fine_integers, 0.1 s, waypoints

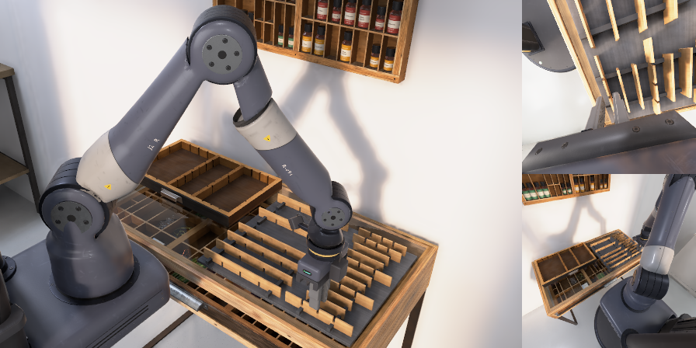R 326 -336 58, -1 0 -100, 100 -1 -1, 17. Base. Camera -343 -670 780, 70 50 -51, 60 -80 3
32579,-33641,5839,-22250,-22056,98,1678,0,0,0

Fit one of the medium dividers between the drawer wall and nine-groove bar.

32459,-33836,3639,-22256,-22056,104,1678,50,13,-11
